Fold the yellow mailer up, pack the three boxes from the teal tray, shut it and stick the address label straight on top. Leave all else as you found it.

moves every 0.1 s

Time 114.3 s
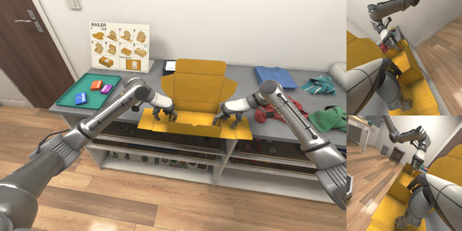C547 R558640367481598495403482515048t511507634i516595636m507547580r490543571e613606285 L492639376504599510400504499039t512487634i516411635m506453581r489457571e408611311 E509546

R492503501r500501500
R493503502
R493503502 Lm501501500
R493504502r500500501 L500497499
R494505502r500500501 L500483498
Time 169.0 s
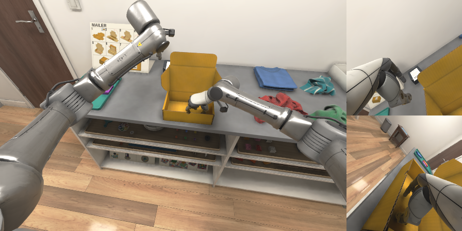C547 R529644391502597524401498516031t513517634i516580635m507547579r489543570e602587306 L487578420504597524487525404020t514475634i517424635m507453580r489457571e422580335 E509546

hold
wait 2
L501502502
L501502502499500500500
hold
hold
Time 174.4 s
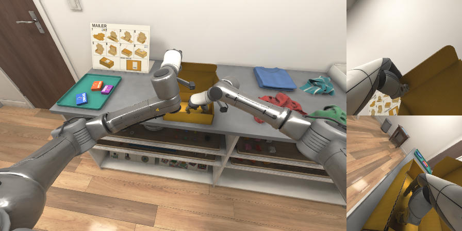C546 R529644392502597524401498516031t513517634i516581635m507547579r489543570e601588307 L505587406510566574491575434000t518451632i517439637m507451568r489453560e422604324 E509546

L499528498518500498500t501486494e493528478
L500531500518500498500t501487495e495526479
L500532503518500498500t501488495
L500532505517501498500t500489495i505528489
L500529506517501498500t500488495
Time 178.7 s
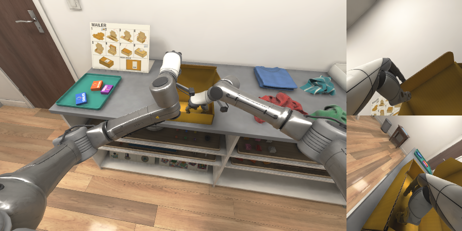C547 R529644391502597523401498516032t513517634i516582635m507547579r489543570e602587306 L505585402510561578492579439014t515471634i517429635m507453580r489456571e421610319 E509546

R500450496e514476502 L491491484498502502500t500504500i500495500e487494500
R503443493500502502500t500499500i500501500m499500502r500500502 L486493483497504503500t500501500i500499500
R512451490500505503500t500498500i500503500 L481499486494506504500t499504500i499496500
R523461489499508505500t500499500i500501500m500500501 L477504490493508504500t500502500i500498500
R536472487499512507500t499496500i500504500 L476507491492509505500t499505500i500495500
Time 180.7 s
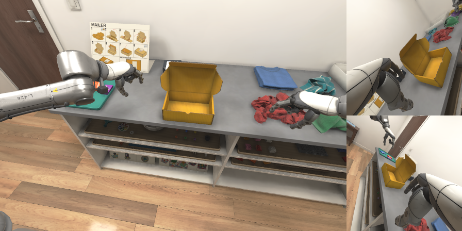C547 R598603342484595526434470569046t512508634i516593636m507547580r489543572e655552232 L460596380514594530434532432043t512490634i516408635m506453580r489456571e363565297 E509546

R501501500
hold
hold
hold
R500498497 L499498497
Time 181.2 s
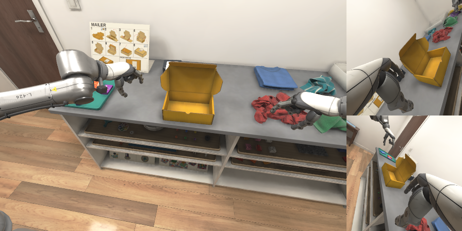C547 R598603342484595526434470569046t512508634i516593636m507547580r489543572e655552232 L460597380514595529434531432045t512491634i516407635m506453580r489456571e363564297 E509546

R500498496 L499497497
L499497497
R500499498
hold
hold
hold
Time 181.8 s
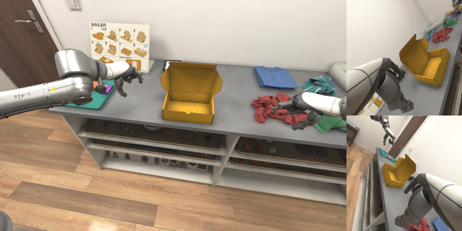C547 R599603341484595525434471569046t512508634i516593636m507547580r489543572e655551231 L459596379514595529434531432045t512492634i516407635m506453580r489456571e363564297 E509546

B502502500
B509508500
L499500499 B520518499
B531527499
R496500503 B539534499
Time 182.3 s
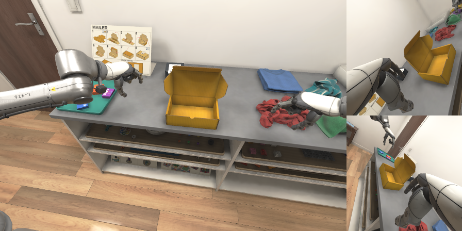C547 R598603342484595526434470569046t512508634i516593636m507547580r489543572e656551230 L459596380514595530434531432045t512492634i516407635m506453580r489456571e363564295 E508546

B544539499
B546541499
B544539499
B538534500
B530527500
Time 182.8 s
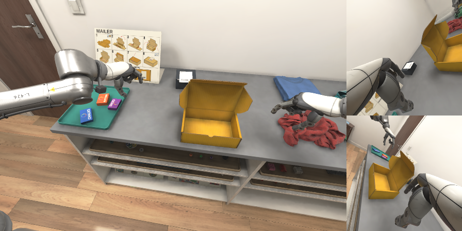C547 R599603341484595525434471569046t512508634i516593636m507547580r489543572e657550228 L460596378514595529434531432045t512492634i516407635m506453580r489456571e364563294 E509546

B520518500
B509508499
hold
hold
hold
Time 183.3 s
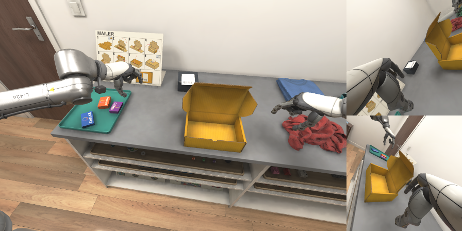C547 R598603341484595526434470569046t512508634i516593636m507547580r489543572e655550231 L459595379514594530434531432045t512492634i516407635m506453580r489456571e362563297 E509546

hold
hold
hold
hold
hold
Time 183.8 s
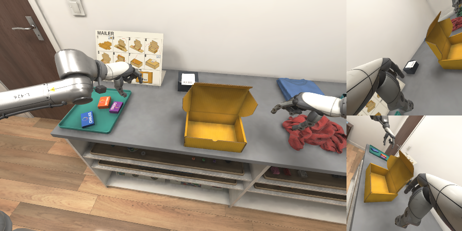C547 R599603341484595525434471569046t512508634i516593636m507547580r489543572e655551231 L459596379514595529434531432045t512492634i516407635m506453580r489456571e362564296 E509546

hold
hold
L481506499500503503500t500501500i500499500
L463513499500505506500
L454516499500506507500i500499500
L454516499500506507500t500502500i500499500
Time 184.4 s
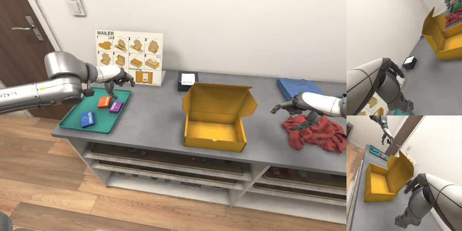C547 R599603341484595525434470569046t512508634i516593636m507547580r489543572e655551231 L447600379509595529428526436046t512492634i516406635m506453580r489456571e358557290 E509546

L454517500499507508500i500499500
L455517500499507508500i500499500
L456517500500506507500i500499500
L455517500500506507500t500501500i500499500
L455516499499506508500i500499500
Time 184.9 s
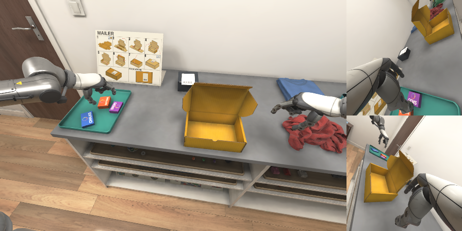C547 R599603341484595525434471569046t512508634i516593636m507547580r489543572e655551231 L423610379500596528418516445049t511494634i516404635m506453580r489456571e354545281 E509546

L455516499499506508500t500501500i500499500
L455517500499506508500i500499500
L456517500500507508500t500502500i500498500
L455516499500507508500i500499500
L458515499499506508500
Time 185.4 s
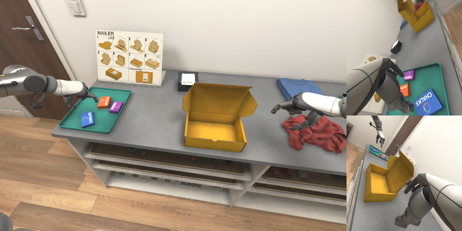C547 R599603341484595525434471569046t512508634i516593636m507547580r489543572e656551231 L400619380491595528411505455051t511495634i516403635m506453580r489456571e353542278 E509546

L473509499
L490503499500501503500
hold
hold
L501499499500500500500
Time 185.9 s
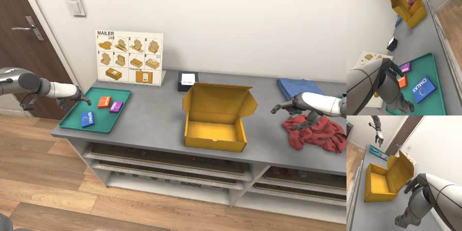C547 R599603341484595525434471569046t512508634i516593636m507547580r489543572e656551231 L393622380487595528409500458052t511496634i516403635m506453580r489456571e353543278 E509546

hold
L501508500t500499500i500501500
L502524500t500497500i500505500
L503536500t500501500i500502500
L503539500
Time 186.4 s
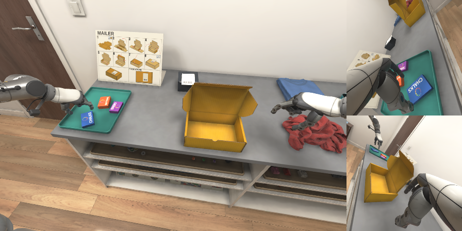C547 R599603341484595525434471569046t512508634i516593636m507547580r489543572e655551231 L393629380487595528409500458049t511494634i516406635m506453580r489456571e353548280 E509546

L502534500t500495500i500506500m500500499r500500499e503519509
L501527499t500501500i500501500m501500500r500501500e503515507
L500517499t500498500m500500501e503509507
Lt500499500i500497500m500500501r500500501e502507504
L500500499
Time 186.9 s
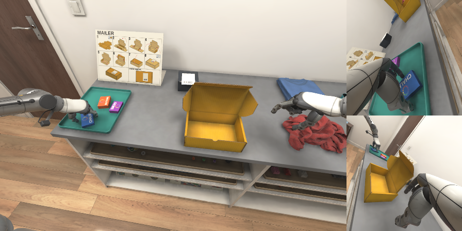C547 R599603341484595525434471569046t512508634i516593636m507547580r489543572e656551231 L394643380487595528409500458047t511494634i516407635m507453581r489457571e354555283 E509546

hold
Li500504500
Lt500498500i500505500
Li500505500
Li500505500
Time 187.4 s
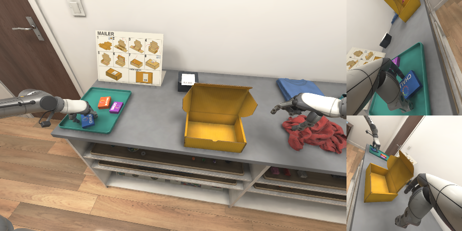C547 R599603341484595525434471569046t512508634i516593636m507547580r489543572e656551231 L394644380487595528409500458043t512491634i516411635m507453581r489457572e354555283 E509546

Lt500498500i500505500
Li500505500
Li500505500
Lt500499500i500505500
Lt500499500i500505500
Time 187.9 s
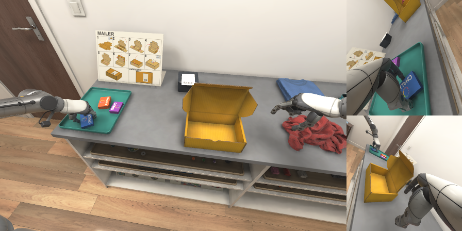C547 R599603341484595525434471569046t512508634i516593636m507547580r489543572e656551231 L394644380487595528409500458038t512489634i516418635m507453581r489457572e354555283 E509546

Lt500498500i500505500
Li500501500
Li500504499m500500499r500500499
Lt500489499i501512498m500500497r500500497
Lt501481498i502520496m500500496
Lt501479497i502520495r500500497
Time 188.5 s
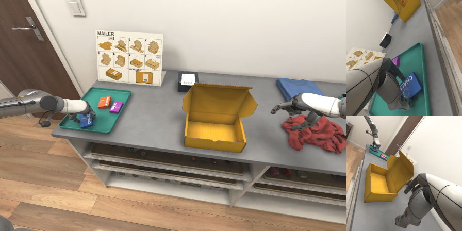C547 R599603341484595525434471569046t512508634i516593636m507547580r489543572e656551231 L394644380487595528409500458034t512488634i516422635m507453578r489457569e354555283 E509546

Lt501477496i502522494m500500497r500500497
Lt501477496m500500497r500500497
Lt501477497m500500497r500500497
Lt501477497m500500497r500499497
Lt501477497m500500497r500499497
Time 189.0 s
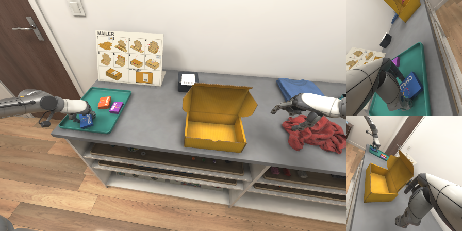C547 R599603341484595525434471569046t512508634i516593636m507547580r489543572e656551231 L394644380487595528409500458034t512488634i515422635m507453573r489456565e354555283 E509546

Lt501477497m500500497r500499497
L501499501t501477497i504522495m500500497r500499497
Lt501477497m500499497
Lt501477497r500499499
Lt501477497r500499499
Lt500477497
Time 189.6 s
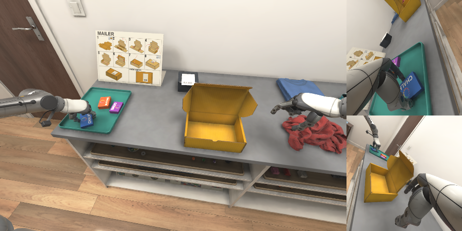C547 R599603341484595525434471569046t512508634i516593636m507547580r489543572e656551231 L394644381487595528409500458034t512488634i517423636m507452568r489454560e355556283 E509546

L500496499t500477497
L500481499t500477497
L502464498500501500500t500477497i502522494
L510457496500502500500t501477497
L520460493500503500500t501477497
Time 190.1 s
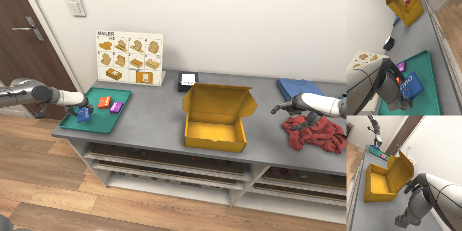C547 R599603341484595525434471569046t512508634i516593636m507547580r489543572e656551231 L397630380488595529408500460034t512488634i516423635m507452568r489454560e354549281 E509546

L531465490500505500500t501477497
L538470487500506500500t501477497
L543475486500507500500t501477497
L545480485500508499500t501477497
L547486484499508499500t500477497e504502510
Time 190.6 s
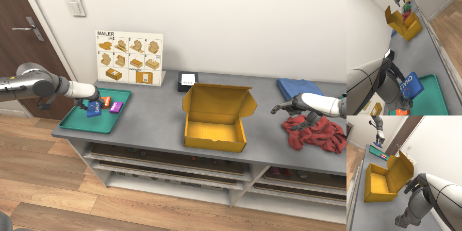C547 R599603341484595525434471569046t512508634i516593636m507547580r489543572e655551231 L418617373491595530404500471034t512488634i516423635m507452568r489454560e354544280 E509546

L548492483499508500500t500477497e505505513
L550496484500508500500t500477497e506511516
L551498483500508499500t500477497e509515520
L551499483500508499500t500477497
L550499483500509499500t500477497
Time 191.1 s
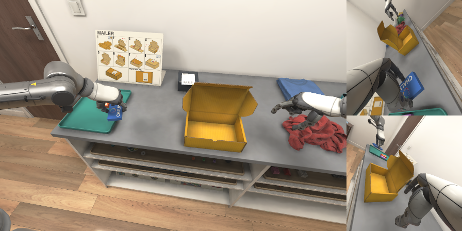C547 R599603341484595525434471569046t512508634i516593636m507547580r489543572e655551231 L441615365494595530401499483034t512488634i516423635m507452568r489454560e357548288 E509546

L550498483500509499500t500477497
L550499483500508500500t500477497
L550499483500508500500t500477497
L550498483500509499500t500477497
L550499483500509499500t500477497
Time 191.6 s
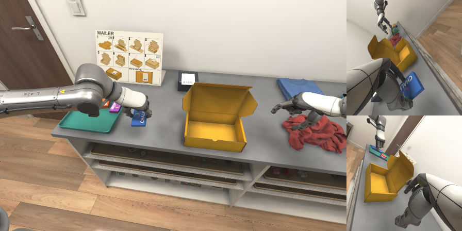C547 R599603341484595525434471569046t512508634i516593636m507547580r489543572e655551231 L468615357499595531400500499034t512488634i516423635m507452568r489454560e366559302 E509546

L550499483500508499500t500477497
L550499484500507499500t500477497
L550499486500507499500t500477497
L551501489500505500500t500477497
L551502493500503500500t500477497
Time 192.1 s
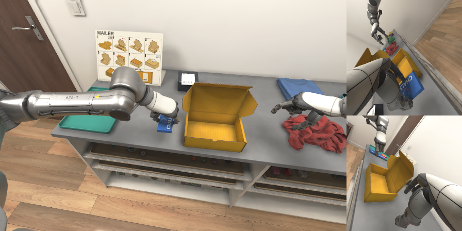C547 R599603341484595525434471569046t512508634i516593636m507547580r489543572e655550231 L497615350503595530401500511034t512488634i516423635m507452568r489454560e383570318 E509546

L552502496501502499500t500477497
L552504498t500477497
L552504499t500477497
L552504499t500477497
L552504499t499477497
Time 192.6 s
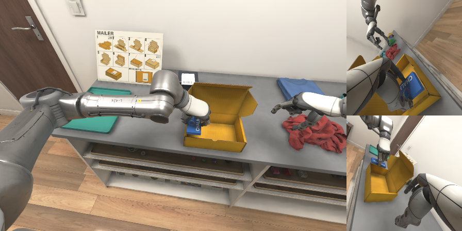C547 R598603341484595525434471569046t512508634i516593636m507547580r489543572e655550231 L525618349504595530401500513034t512488634i516423635m507452568r489454560e409580330 E509546

L551504499t499477497
L551504500t499477497
L550504500t499477497e551503508
L547509503t499477497
L539513507t499477497
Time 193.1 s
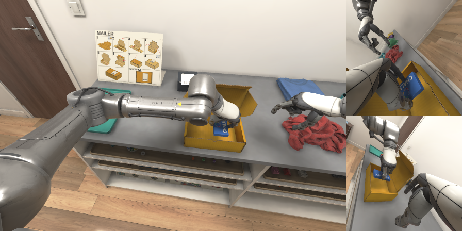C547 R598603341484595525434471569046t512508634i516593636m507547580r489543572e655550231 L551622350503595530401500513034t512488634i516423635m507452568r489454560e435583335 E509546

L522510506t499477497
L507503503t499477497
Lt499477497
Lt499477497
Lt499477497
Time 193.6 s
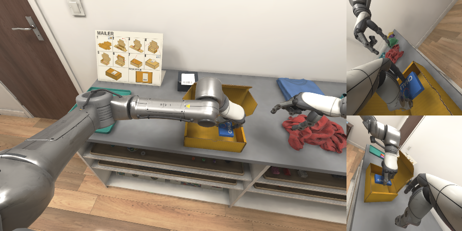C547 R598603341484595525434471569046t512508634i516593636m507547580r489543572e655550231 L555624351504595531401500513034t512488634i516423635m507452568r489454560e441584335 E509546

Lt499477497
L498499500t499477497
L497499500t499477497
Lt499477497
Lt499477497
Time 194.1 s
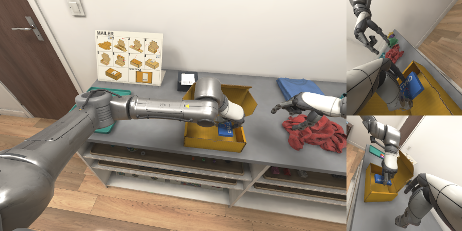C547 R598603341484595525434470569046t512508634i516593636m507547580r489543572e655550231 L555624351504595531401500513034t512488634i516423635m507452568r489454560e441584335 E509546

Lt499477497
Lt499477497
L499508501t499477497
L499525503t499477497
L499536504t498477497
L499536504500500500500t498477497
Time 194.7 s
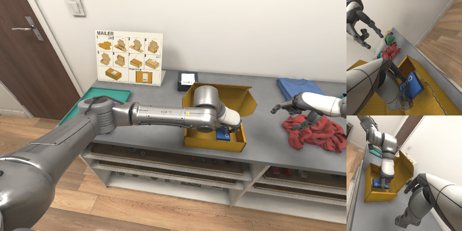C547 R598603341484595525434471569046t512508634i516593636m507547580r489543572e655550231 L555635353504595531401500513034t512488634i516423635m507452568r489454560e441589333 E509546

L499529503t498477497
L499522501t498477497
L499514500t499488499i502512498
L499505499t500499500i500501500
L499500499t500501500i500499500
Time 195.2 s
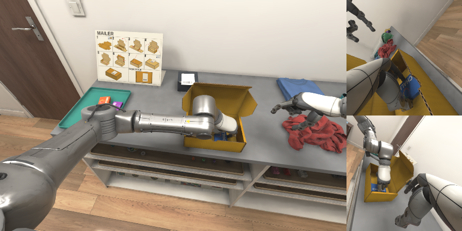C547 R598603341484595525434470569046t512508634i516593636m507547580r489543572e655550231 L555643354504595531401500513035t512489634i516422636m507452568r489454560e441595330 E509546

hold
Lt500501500i500499500
Li500499500
Lt499504500i500494500m500500501r500500501
Lt499505500i500487500m500501506r500502505
Lt499503500i500485500r500501506
Lt500499500i501488499m500500507r500501506
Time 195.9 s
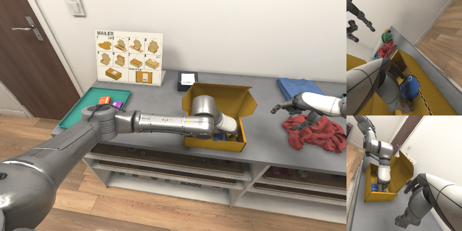C547 R598603341484595525434470569046t512508634i516593636m507547580r489543572e655551231 L555644354504595531401500513048t511495634i516407636m507453574r489455565e441595330 E509546

Lt501497500i501493499m500500506r500501506
Lt500497500i500501500m500500505
Lt501497500i500505501r500501503
Lt501497500m500500502
Li500504500r500500501
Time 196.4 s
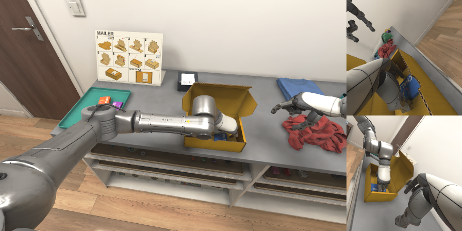C547 R598603341484595525434470569046t512508634i516593636m507547580r489543572e655550231 L555644354504595531401500513044t512491634i516407636m507453580r489457571e441595330 E509546

hold
L499493497
L498475491
L496458487
L490454486
